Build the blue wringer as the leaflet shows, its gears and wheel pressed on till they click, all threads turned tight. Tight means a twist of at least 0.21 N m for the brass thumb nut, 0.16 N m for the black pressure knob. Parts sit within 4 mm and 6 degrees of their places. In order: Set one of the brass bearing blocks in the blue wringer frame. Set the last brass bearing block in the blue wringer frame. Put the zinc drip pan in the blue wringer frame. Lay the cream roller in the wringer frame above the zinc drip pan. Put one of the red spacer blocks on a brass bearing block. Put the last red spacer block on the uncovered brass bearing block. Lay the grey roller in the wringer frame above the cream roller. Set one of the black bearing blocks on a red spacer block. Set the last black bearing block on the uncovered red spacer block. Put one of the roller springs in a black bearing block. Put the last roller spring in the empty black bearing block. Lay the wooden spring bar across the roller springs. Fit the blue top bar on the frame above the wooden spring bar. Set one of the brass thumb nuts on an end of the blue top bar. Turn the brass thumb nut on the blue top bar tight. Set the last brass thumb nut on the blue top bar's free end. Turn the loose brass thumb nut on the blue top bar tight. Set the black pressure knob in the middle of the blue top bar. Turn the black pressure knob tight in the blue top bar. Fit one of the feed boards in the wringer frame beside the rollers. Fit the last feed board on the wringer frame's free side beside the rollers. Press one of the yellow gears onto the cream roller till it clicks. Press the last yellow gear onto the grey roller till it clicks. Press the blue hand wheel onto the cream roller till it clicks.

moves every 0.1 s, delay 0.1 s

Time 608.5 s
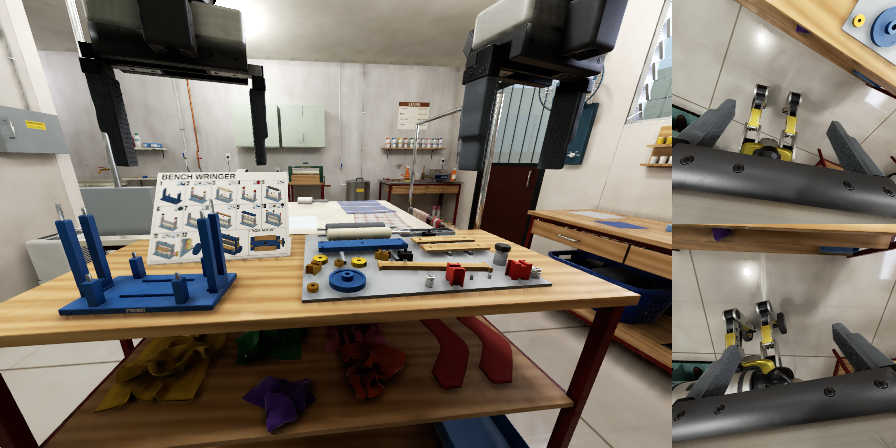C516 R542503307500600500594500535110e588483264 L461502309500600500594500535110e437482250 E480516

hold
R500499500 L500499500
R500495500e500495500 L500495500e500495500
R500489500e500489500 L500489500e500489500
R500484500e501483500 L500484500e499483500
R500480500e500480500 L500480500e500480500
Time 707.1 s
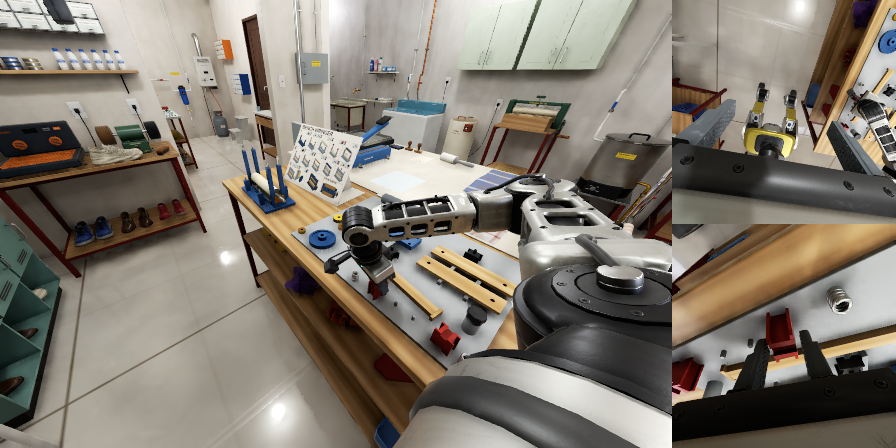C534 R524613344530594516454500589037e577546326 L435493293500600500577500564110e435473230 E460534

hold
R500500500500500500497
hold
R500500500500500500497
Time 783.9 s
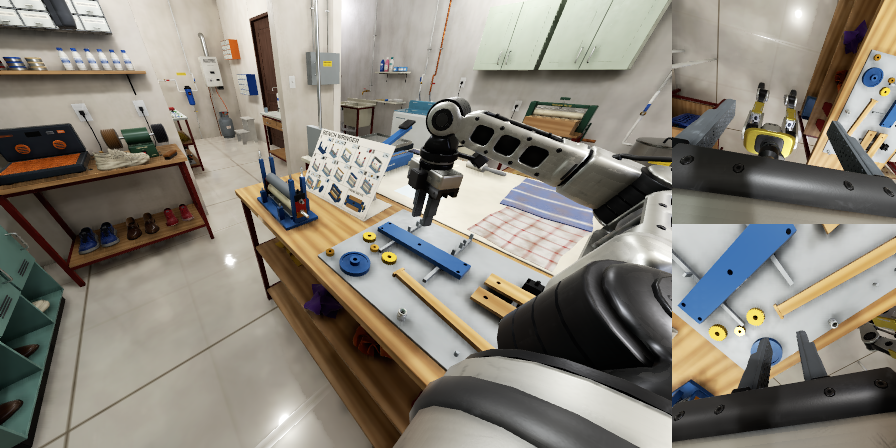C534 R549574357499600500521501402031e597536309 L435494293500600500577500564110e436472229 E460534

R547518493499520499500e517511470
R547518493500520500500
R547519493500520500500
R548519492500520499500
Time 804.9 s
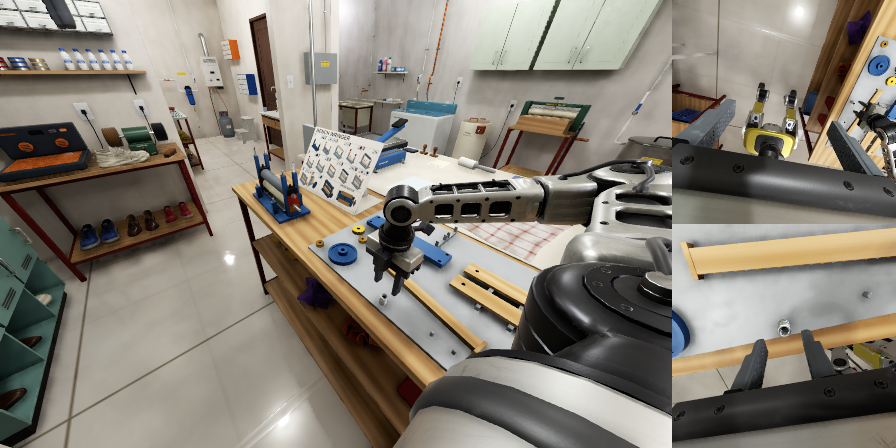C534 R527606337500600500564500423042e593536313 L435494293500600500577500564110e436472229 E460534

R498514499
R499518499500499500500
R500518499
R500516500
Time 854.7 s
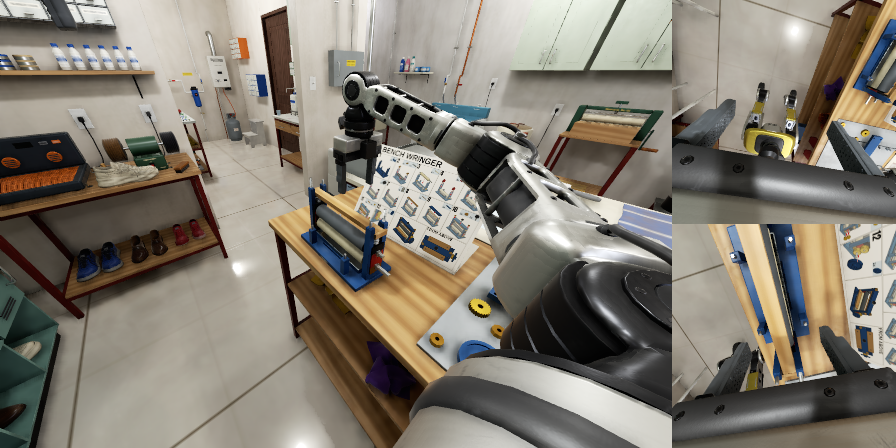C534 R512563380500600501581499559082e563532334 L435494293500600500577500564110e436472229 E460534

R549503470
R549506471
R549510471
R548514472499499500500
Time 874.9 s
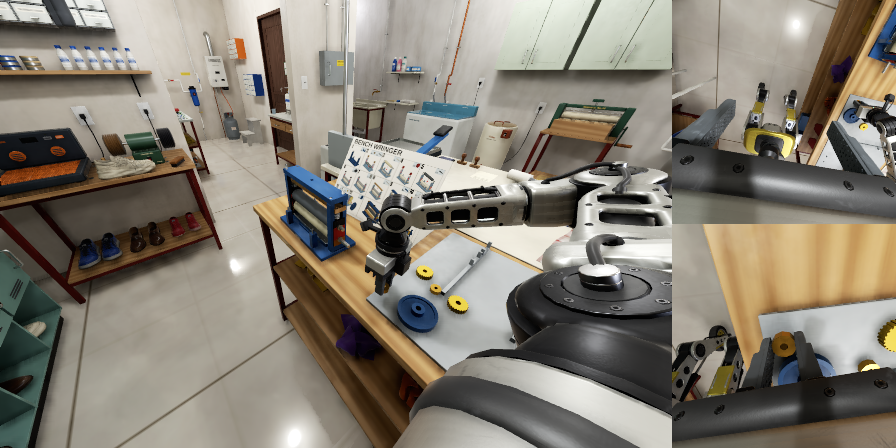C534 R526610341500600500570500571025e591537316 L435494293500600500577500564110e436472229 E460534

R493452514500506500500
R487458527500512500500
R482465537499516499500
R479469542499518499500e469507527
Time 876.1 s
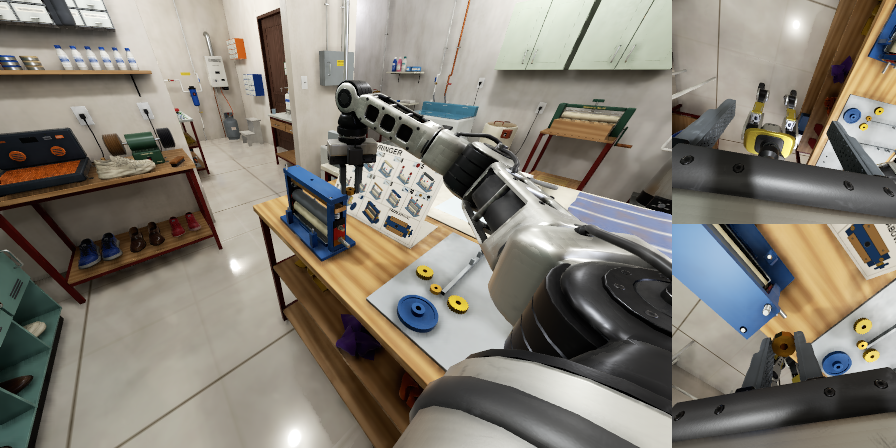C534 R505566384499600499599501512025e556536336 L436494293500600500577500564110e436472229 E460534

R491487519501508499500
R496494510501504500500
hold
hold
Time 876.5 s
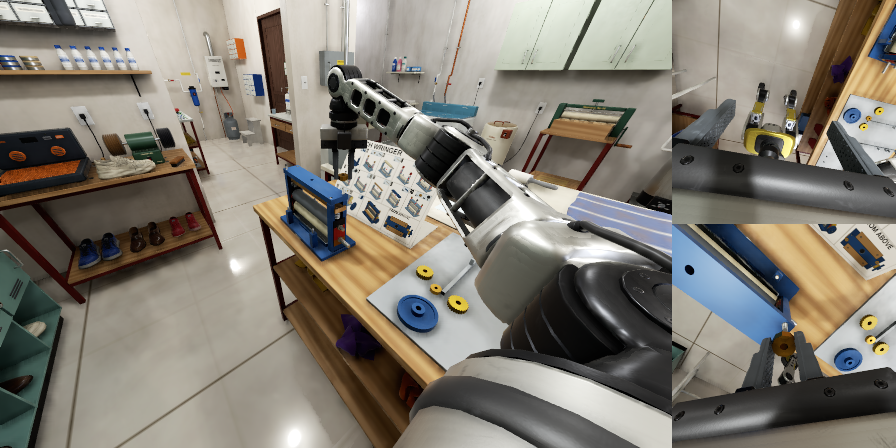C534 R502561391500600499600500501025e543531338 L435494293500600500577500564110e436472229 E460534

hold
R501505501
R501509501501500500500
R501511500
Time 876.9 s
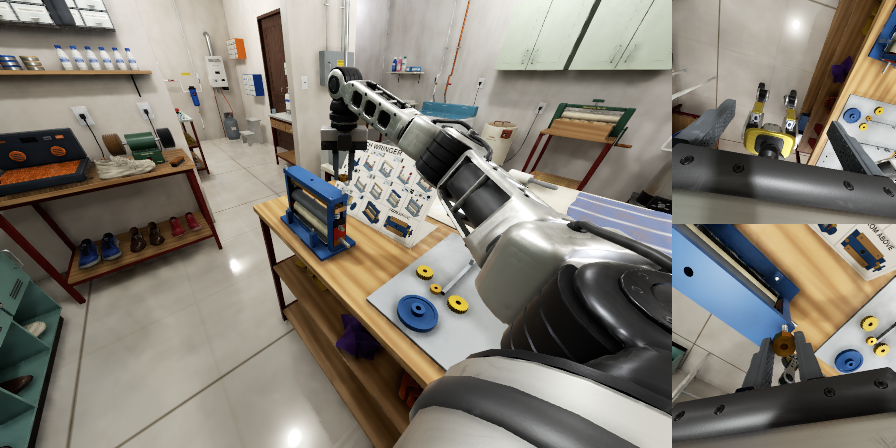C534 R502562391500600500600500501025e543531338 L435494293500600500577500564110e436472229 E460534

R501510500
R500506500
hold
hold
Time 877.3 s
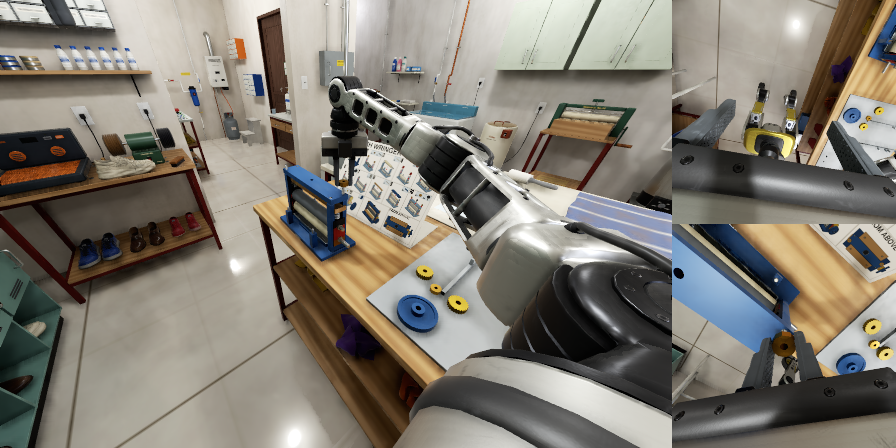C534 R502566391500600500600500501025e545533338 L435494293500600500577500564110e436472229 E460534

hold
R500501500
R500503500
R500505500
R500505500
R500506500499501500500
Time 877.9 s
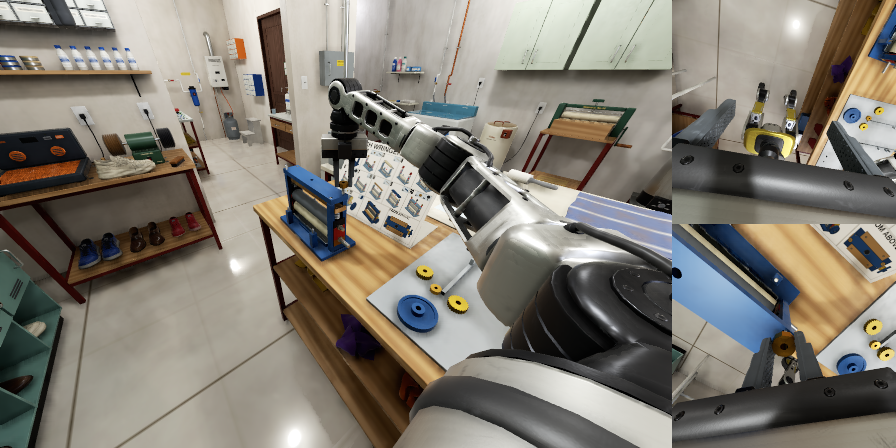C534 R502567391500600500600500501025e545534338 L435494293500600500577500564110e436472229 E460534

R500506499
R499506499
R500505500e502500500
R500504500e502499501
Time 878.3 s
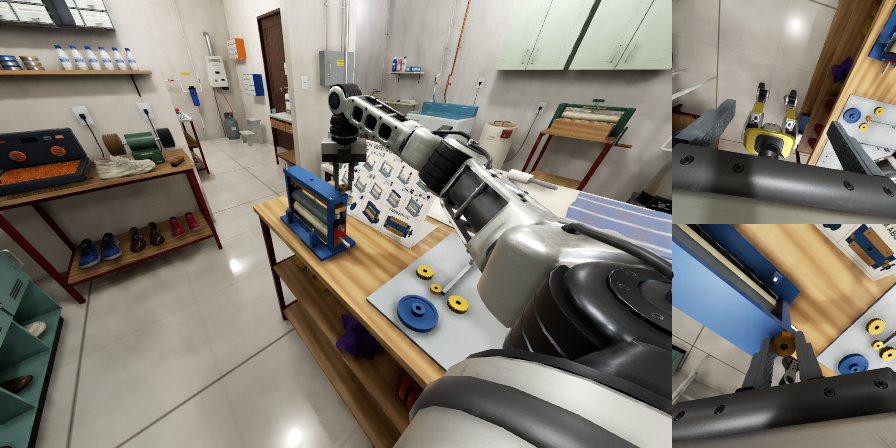C534 R502569391500600499600500500025e545535338 L435494293500600500577500564110e436472229 E460534

Re501499500
R500500500
hold
hold
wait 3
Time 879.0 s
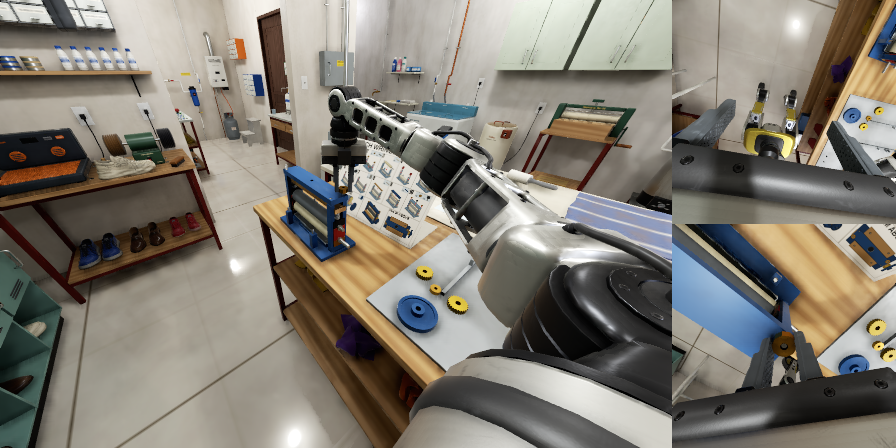C534 R502570391500600499600500500025e546535338 L435494293500600500577500564110e436472229 E460534

R500500500500502500492
R500500500500513500500
R500500500500526500500
R499500500500540499500
R499500500500551499500
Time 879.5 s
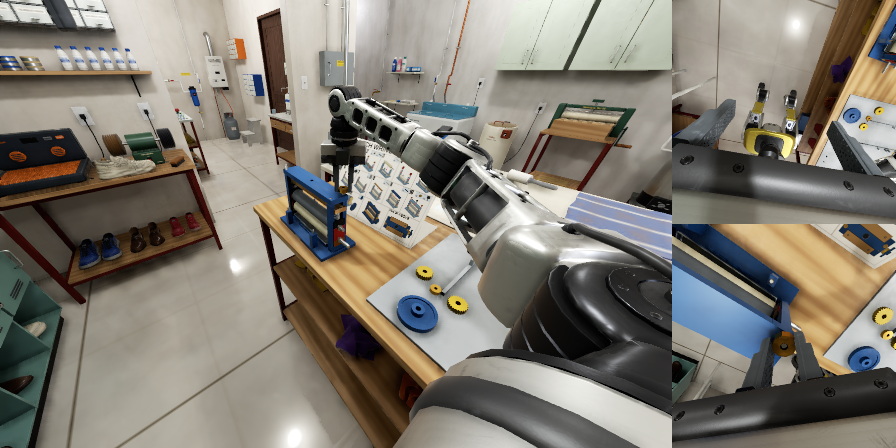C534 R502570391500600499598500481025e546535338 L435494293500600500577500564110e436472229 E460534

R499500500500556499500
R499500500500557499500
R499500500500556499500e499500500
R499500500500556499500
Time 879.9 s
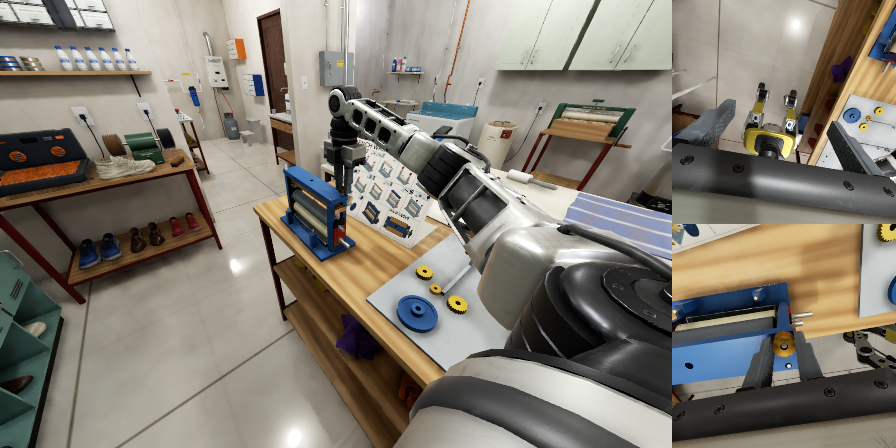C534 R502570391500600500556500417025e545537338 L436494293500600500577500564110e436472229 E460534

R499500500499557500500
R499500500499555500500
R499500501500547500500
R499500501500536500500
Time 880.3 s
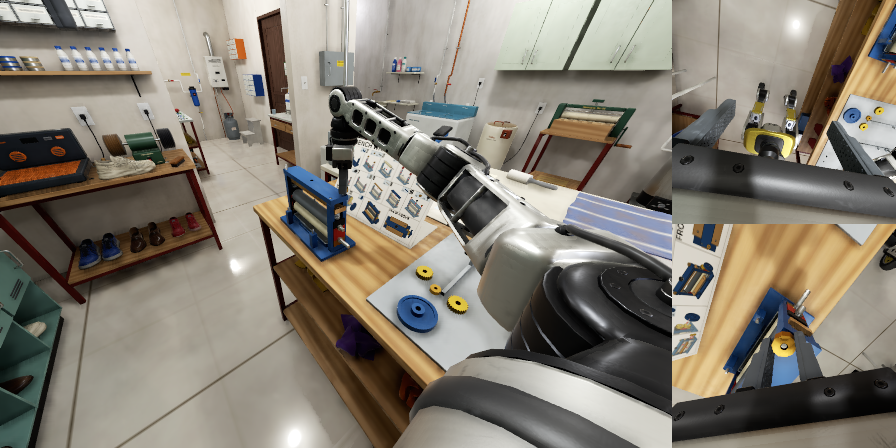C534 R502570391500600500478499402025e545538338 L435494293500600500577500564110e436472229 E460534

R499500501499520500500
hold
R499500501500501500500
hold
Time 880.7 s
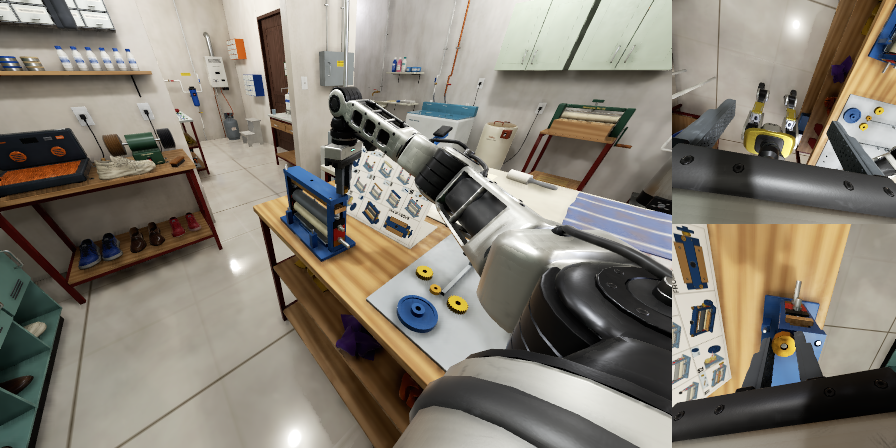C534 R502570391500600499447499415025e544538338 L435494293500600500577500564110e436472229 E460534

hold
R499500501500499500514
hold
hold
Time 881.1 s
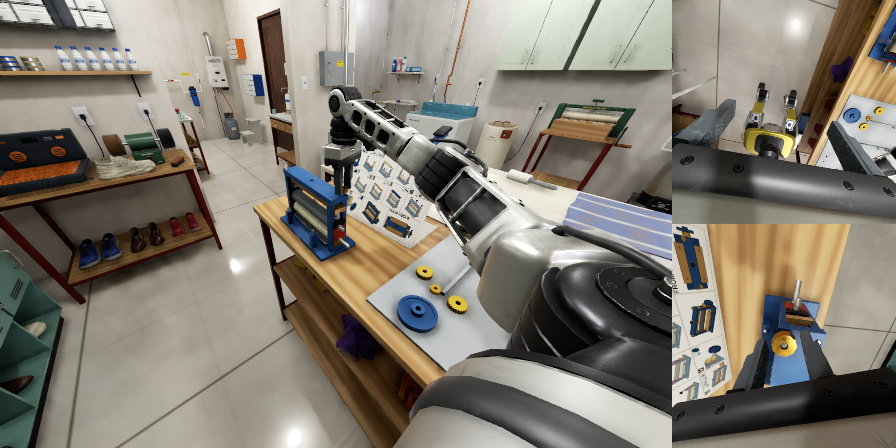C534 R502570391500600499447499415039e544538338 L436494293500600500577500564110e436472229 E460534

hold
R500500500500498500500
R500500500500486500500e502496500
R500500500500471500500
R500500500500457501500
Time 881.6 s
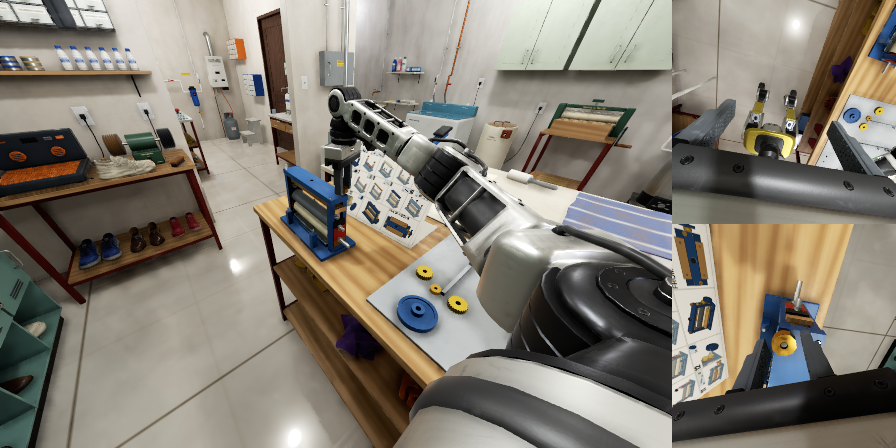C534 R502571391500600499454499411039e544538338 L436494293500600500577500564110e436472229 E460534

R500500500500448501500
R500500500500444500500
R500500500500443500500
R500500500500443501500e503496500
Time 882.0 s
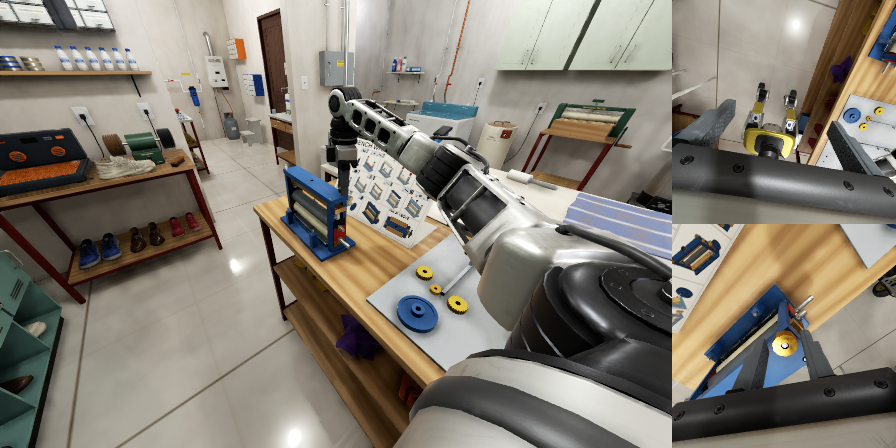C534 R502571391500600499523499403039e545537338 L435494293500600500577500564110e436472229 E460534

R500500500500444501500
R500499500500444500500
R500500500500443500500
R500500500500443500500
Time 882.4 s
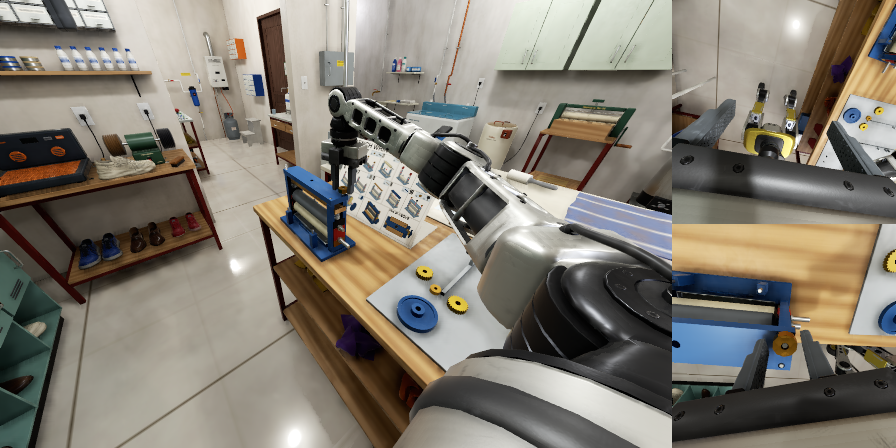C534 R502570391500600499587500451039e545536338 L435494293500600500577500564110e436472229 E460534

R500500500500443501500
R500500500500443501500e502497501
R500500500500444500500
R500500500500444500500
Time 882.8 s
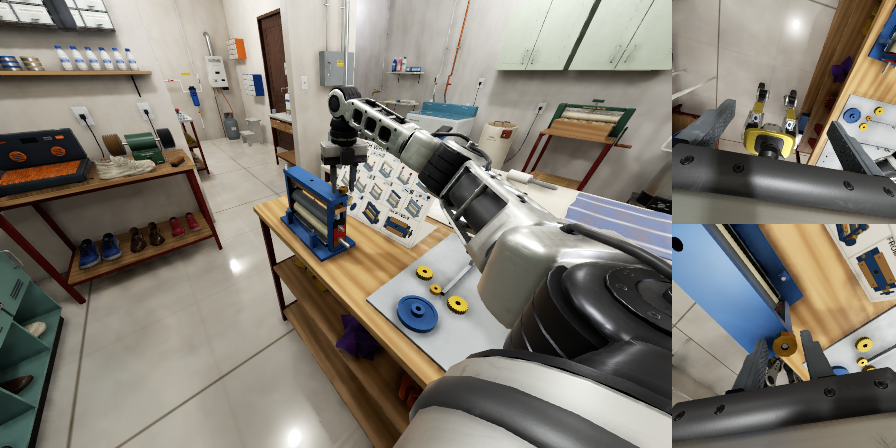C534 R502571391500600499595501532039e545535338 L436495293500600500577500564110e436472229 E460534

R500500500500443500500
R501500500500443501500
R501499500500443501500e502495499
R500500500500443500500
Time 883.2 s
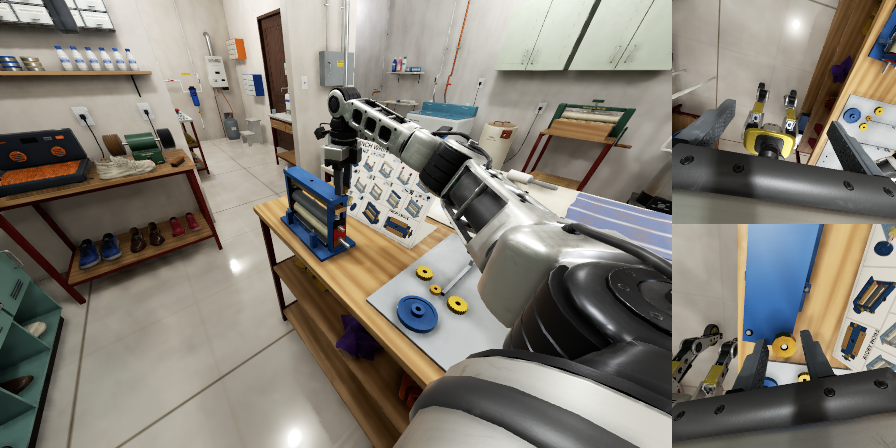C534 R502571391500600499540501591039e546535338 L435495293500600500577500564110e436472229 E460534

R499500500500444500500
R499500500500444501500
R500499500500443501500
R501500500500443501500
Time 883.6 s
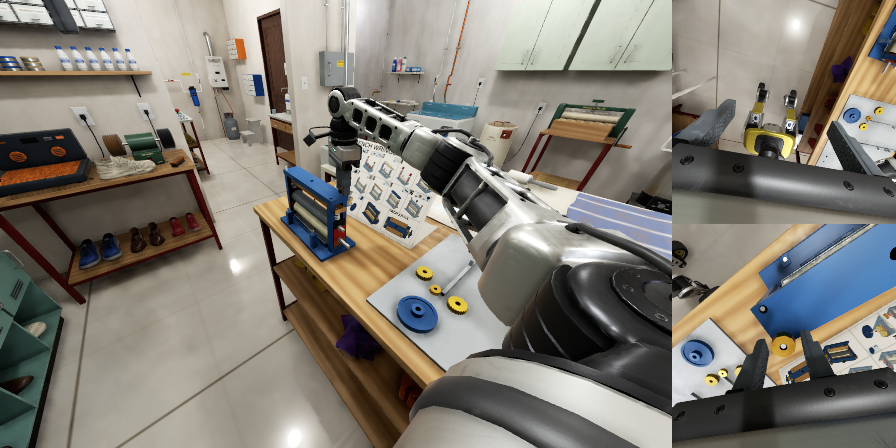C534 R502571391500600499460501592039e546534338 L435495293500600500577500564110e436472229 E460534

R500500500500443500500
R500500500501443500500e501497500
R500500500501445501500
R501500500500452501500
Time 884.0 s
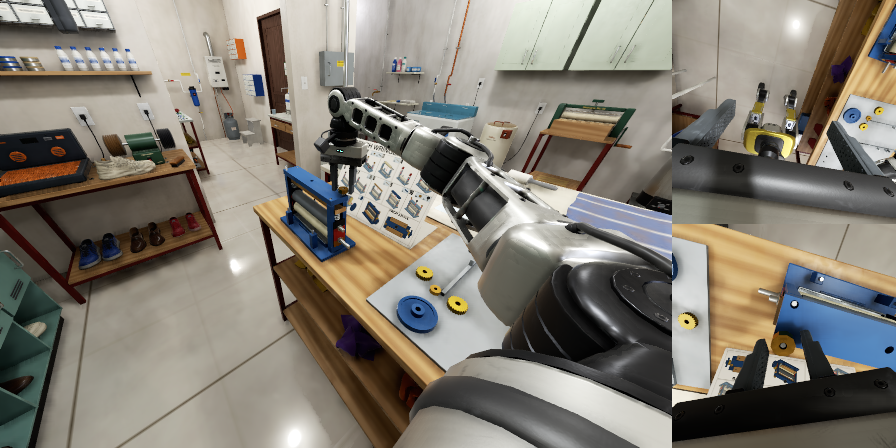C534 R502570391500600499405500532039e546533338 L435494293500600500577500564110e436472229 E460534

R500500500500462500500
R499500500500478500500
hold
hold
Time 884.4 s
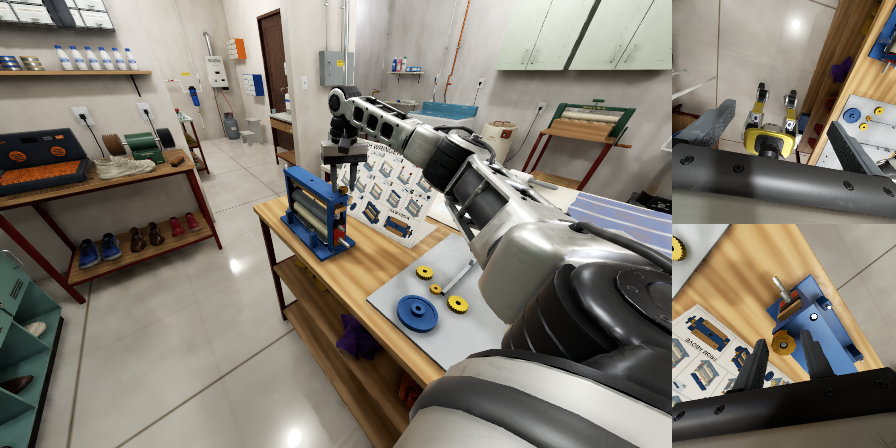C534 R502570391500600500403500478039e546533338 L435494293500600500577500564110e436472229 E460534

R500500500500500500491
hold
R500500500500500500491
hold
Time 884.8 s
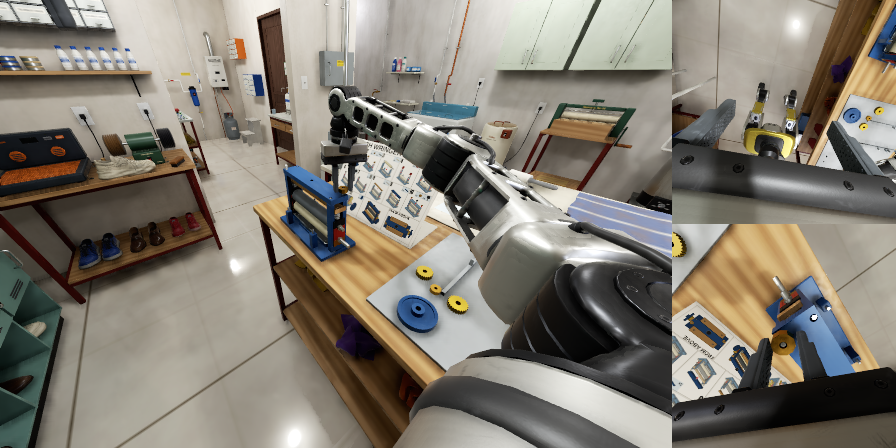C534 R502570391499600499403499476030e546533338 L436494293500600500577500564110e436472229 E460534

R500500500500501500491
hold
R500500500500502500500
R500500500500514500500
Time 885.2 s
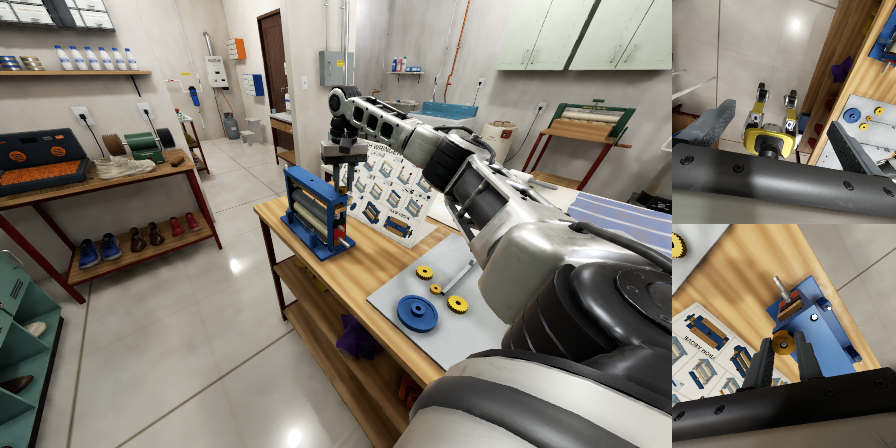C534 R502570391500600499403500477025e546533338 L435494293500600500577500564110e436472229 E460534

R500500500500529500500
R500500500500543500500e501498500
R499500500500552499500
R499500500500556499500
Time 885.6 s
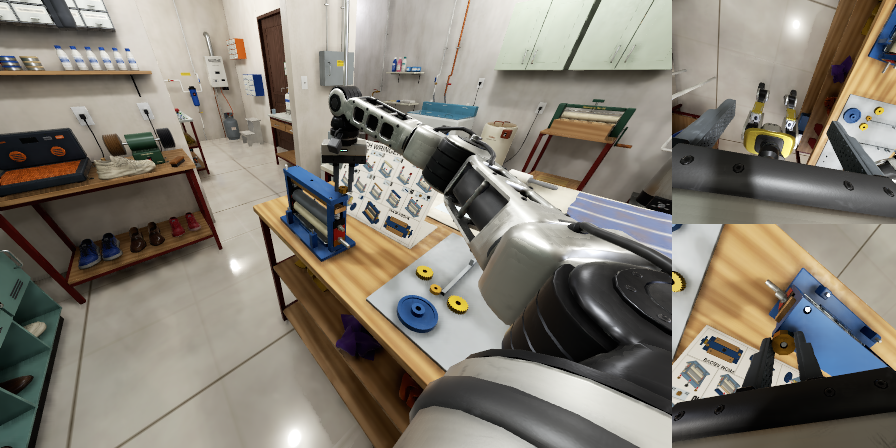C534 R502570391499600500401499515025e547533338 L436494293500600500577500564110e436472229 E460534

R499500500500557499500
R499500500500557499500
R499500500499557499500e497500500
R499500500499557499500
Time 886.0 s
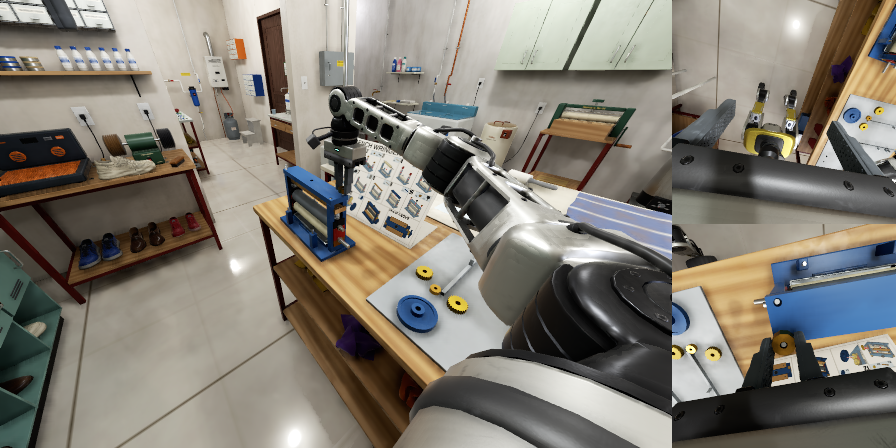C534 R502570391500600500444500583025e546534338 L435494293500600500577500564110e436472229 E460534

R499500500500557499500
R499500500500556499500
R499500501500556500500e497499501
R499500501500557500500
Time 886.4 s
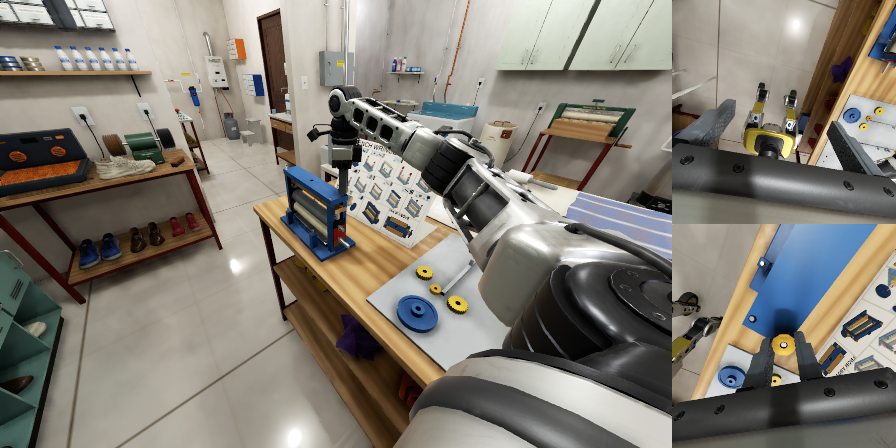C534 R502570391500600500523500597025e546535338 L436494293500600500577500564110e436472229 E460534

R499500501500557500500
R499500501500557500500
R499500501500557499500
R499500501499557499500e498499500
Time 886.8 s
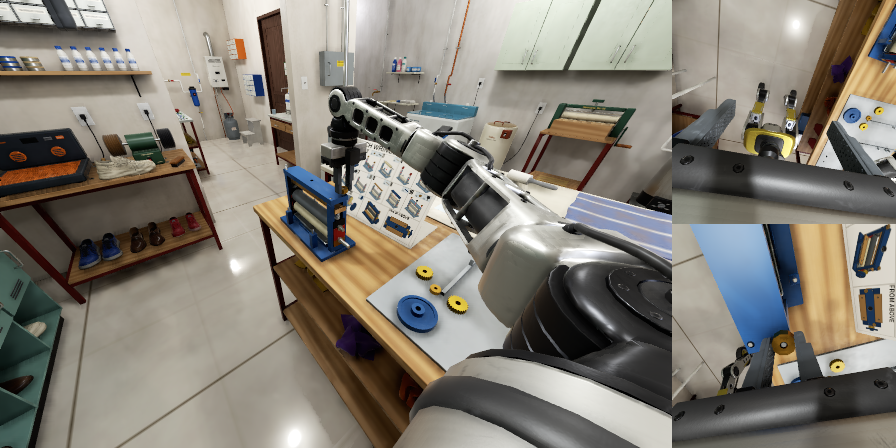C534 R502570391500600500587500549025e546535338 L435494293500600500577500564110e436472229 E460534

R499500501500557500500
R499500501500557500500
R500500501500557499500
R500500501500557499500
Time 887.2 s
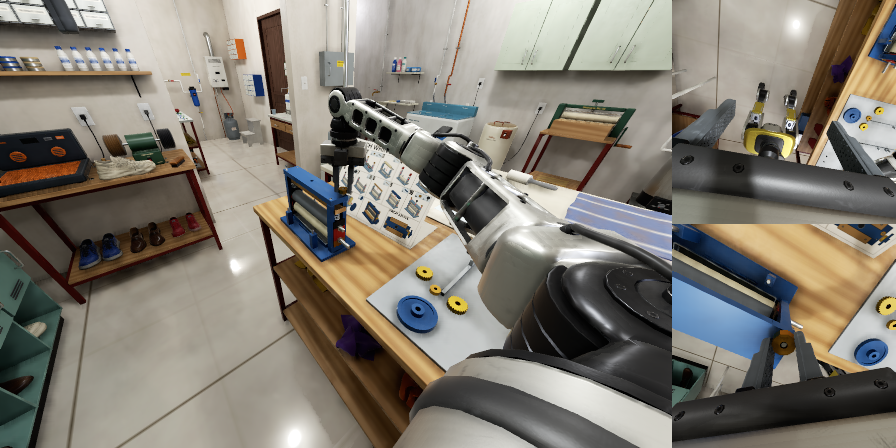C534 R502571391500600499595500468025e545536338 L436495293500600500577500564110e436472229 E460534

R500500501500557499500e499501500
R500500501500557499500
R500500501500557499500
R500500501499557499500
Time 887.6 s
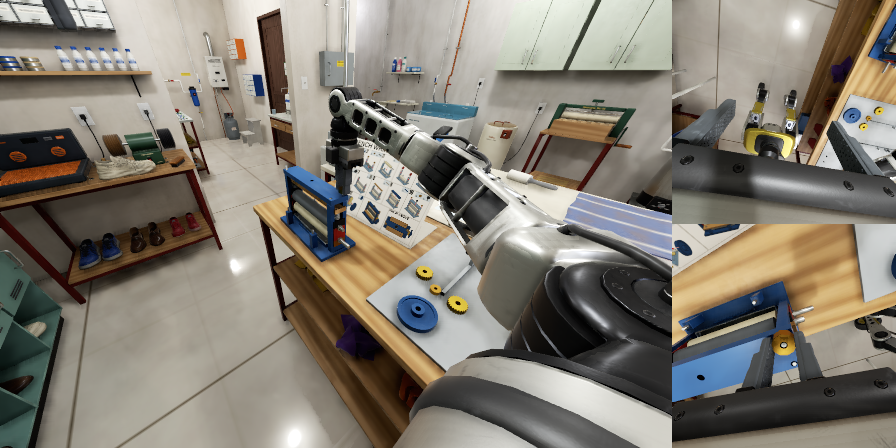C534 R502570391499600499540500408025e545537338 L435494293500600500577500564110e436472229 E460534

R500500501499555499500e498499500
R500500501499548499500
R500500500499539499500
R500500500500523499500
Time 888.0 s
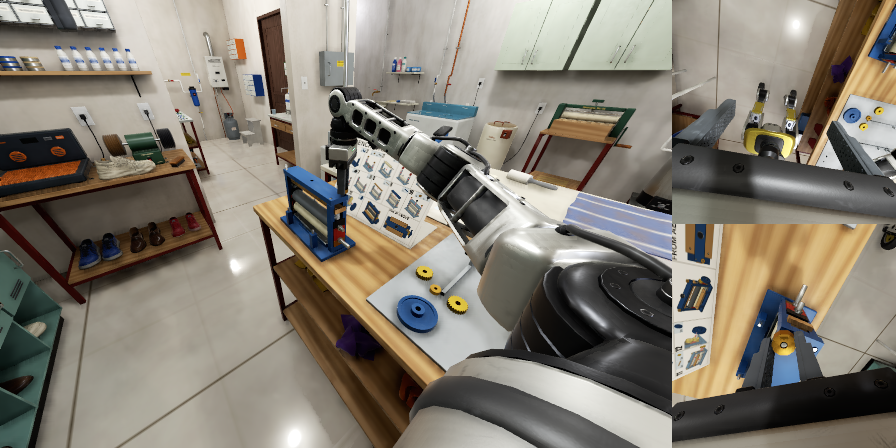C534 R502571391499600499464499407025e545537338 L435494293500600500577500564110e436472229 E460534

hold
hold
hold
R500500500500500500515
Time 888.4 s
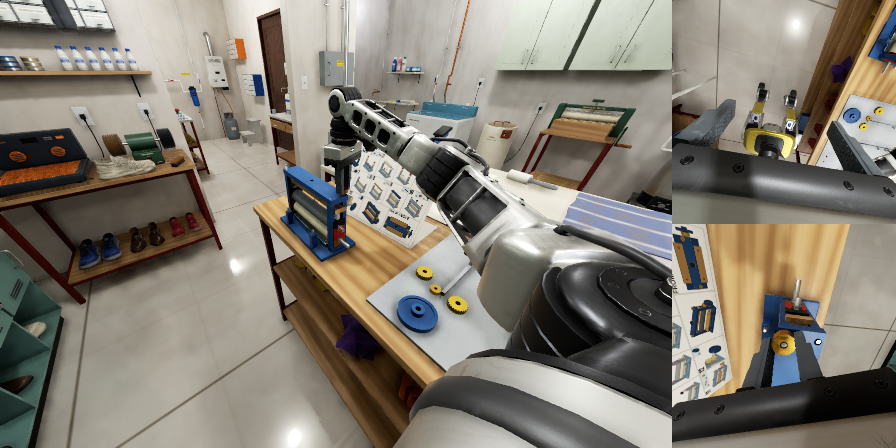C534 R502571391500600500446499416025e545538338 L435494293500600500577500564110e436472229 E460534

hold
hold
hold
R500500500500492500500
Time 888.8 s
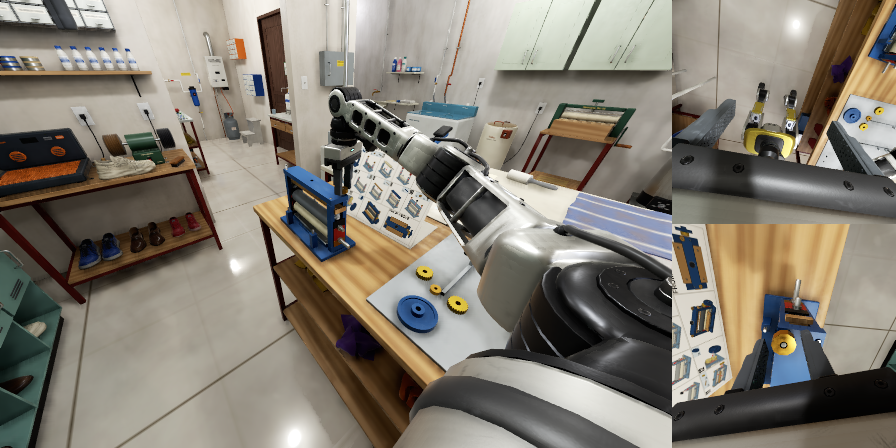C534 R502571391499600500446499416040e545538338 L436494293500600500577500564110e436472229 E460534

R500500500500478500500
R500500500500464500500
R500500500500453500500
R500500500500446500500
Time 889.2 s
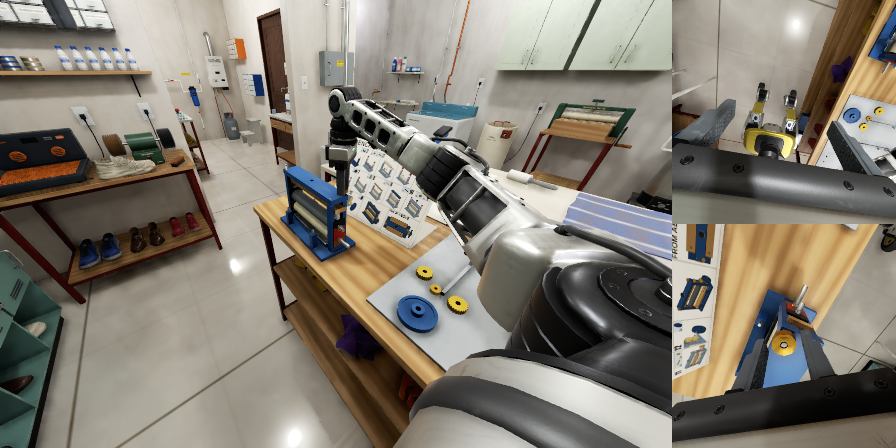C534 R502571391500600499481499402040e545538338 L435494293500600500577500564110e436472229 E460534

R500500500500443500500e503494500
R500500500500443500500
R501500501500443501500
R500500500500443501500
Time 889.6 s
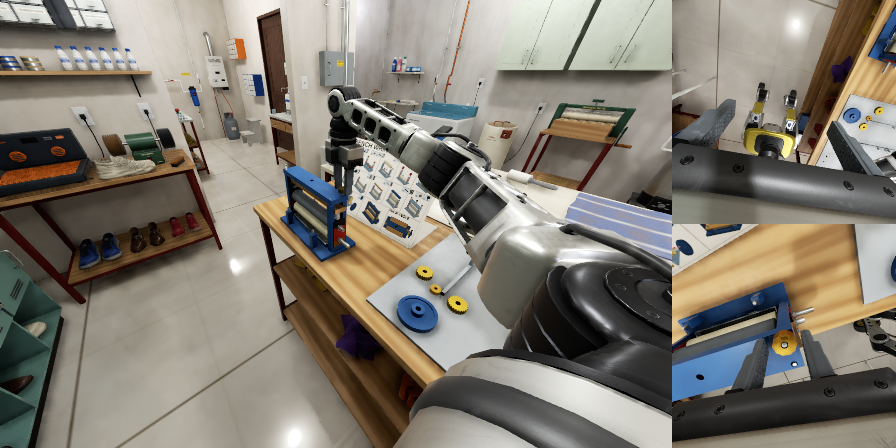C534 R502570391500600500560500420040e545536338 L435494293500600500577500564110e436472229 E460534

R500500500500444500500
R500500500500444500500
R500500500500443501500
R500500500500443501500
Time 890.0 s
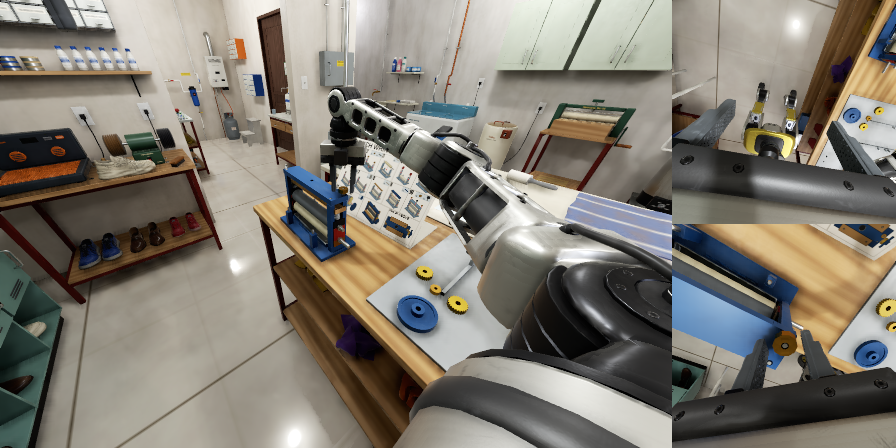C534 R502571391500600500599500489040e545536338 L435494293500600500577500564110e436472229 E460534

R500500500501443500500e503497501
R500500500501443500500
R500500500500444500500
R500500500500444500500
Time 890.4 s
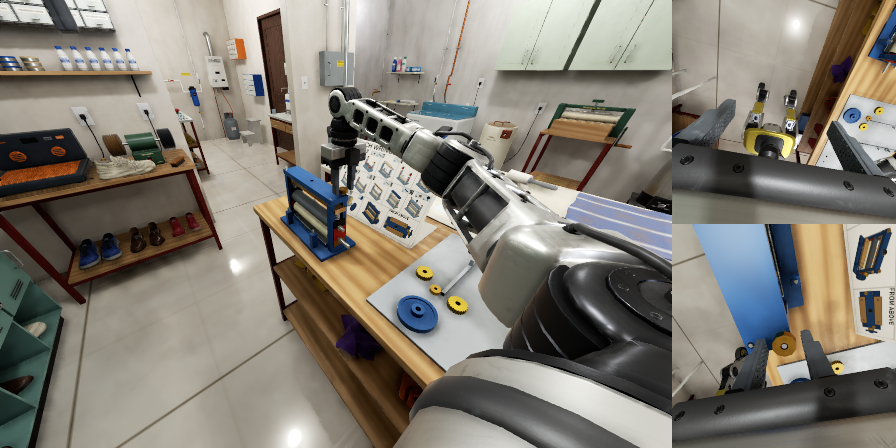C534 R502571391499600500575500567040e546535338 L436495293500600500577500564110e436472229 E460534

R500500500500443501500
R500500500500443501500e501495499
R500500500500443500500
R500500500501443500500
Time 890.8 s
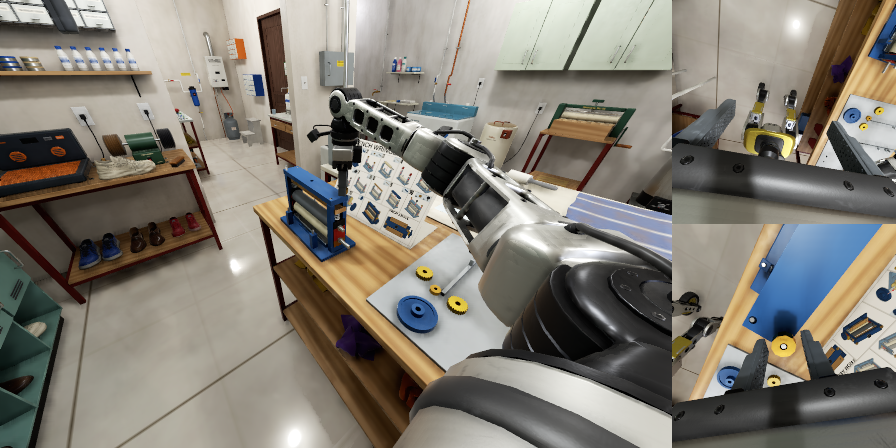C534 R502571391499600499501501600040e546535338 L435495293500600500577500564110e436472229 E460534

R500500500501443500500
R500500500500444501500
R500500500500444501500
R500500500500443500500
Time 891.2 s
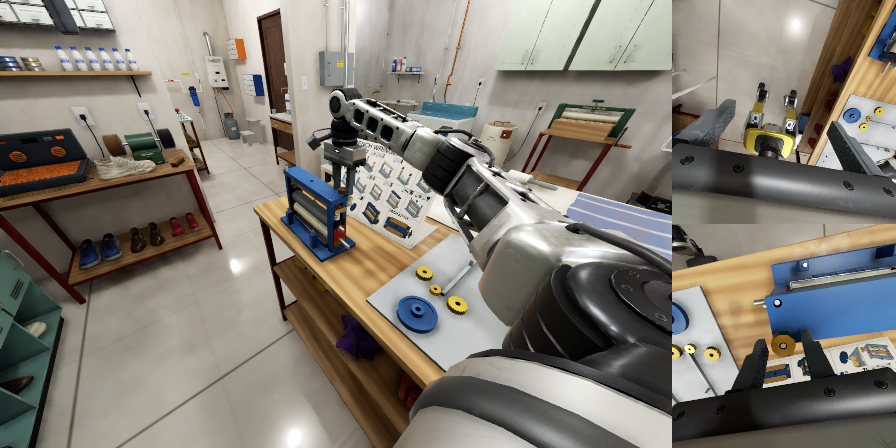C534 R502571391499600499427500569040e547534338 L435495293500600500577500564110e436472229 E460534

R500500500501443500500
R500500500500448500500e500496499
R500500500500456500500
R500499500500470501500
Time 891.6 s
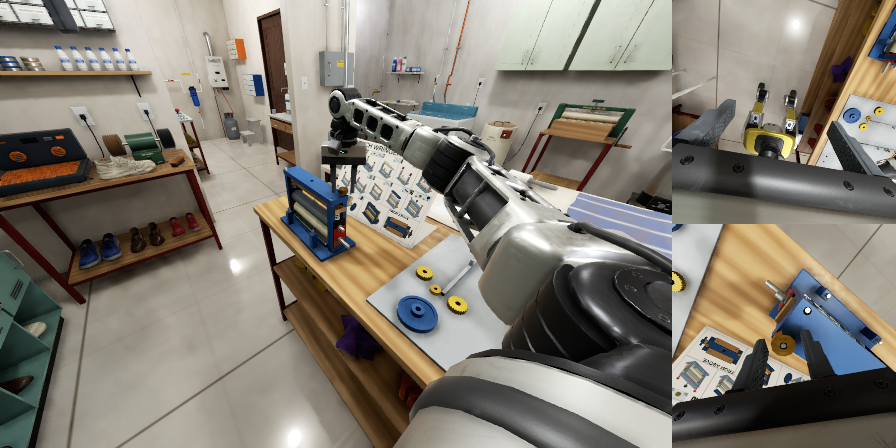C534 R502571391500600499400500498040e546533338 L435494293500600500577500564110e436472229 E460534

R499500500500486501500
hold
hold
R500500500500500500491
